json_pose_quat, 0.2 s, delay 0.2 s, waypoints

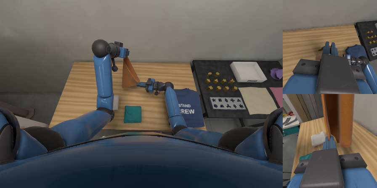R 537 23 1037, 27 93 -26, 96 -27 5, 3. L 616 92 1268, 65 -34 -68, -39 -92 9, 7. Base. Head 0 63. Camera 94 0 1742, 46 0 -89, 0 -100 0
{"right": {"position": [0.537, 0.023, 1.037], "rotation": [0.350, -0.623, -0.494, -0.495], "gripper": 0.003}, "left": {"position": [0.616, 0.092, 1.268], "rotation": [0.121, 0.900, -0.165, 0.384], "gripper": 0.007}, "base": [0.000, 0.000, 0.000], "head": [0.001, 1.098]}

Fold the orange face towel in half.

{"right": {"position": [0.535, -0.007, 1.047], "rotation": [0.275, -0.645, -0.537, -0.468], "gripper": 0.000}, "left": {"position": [0.609, 0.108, 1.263], "rotation": [0.149, 0.917, -0.031, 0.369], "gripper": 0.008}, "head": [0.005, 1.099]}
